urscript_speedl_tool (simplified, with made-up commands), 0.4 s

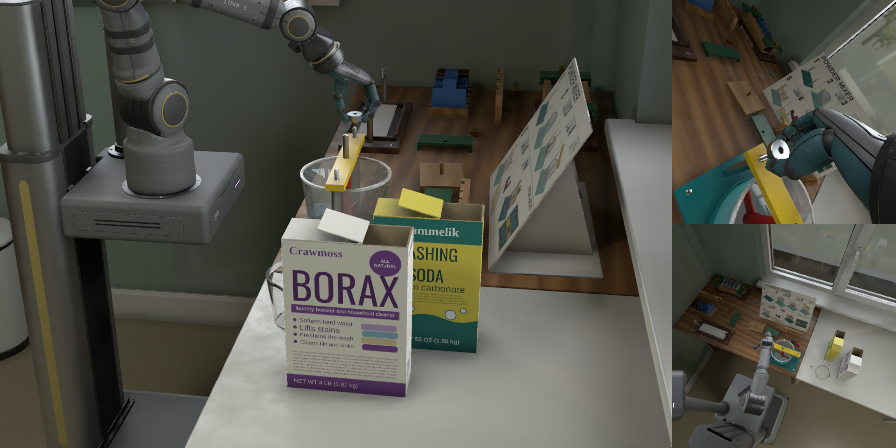R 26 618 1800, 0 100 0, 97 0 23, 21, tips 12 22 104, 18 57 105, 3 55 105. Base. Camera 821, -1 42 91, 100 1 0

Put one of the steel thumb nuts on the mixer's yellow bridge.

speedl(in_tool([0.000, 0.000, 0.023, 0.00, 0.00, 0.00]), a=5)
rq_move(236)
set_thumb([0.000, 0.000, 0.000])
set_index([0.000, 0.000, 0.000])
set_middle([0.000, 0.000, 0.000])
set_base([0.000, 0.000, 0.000])
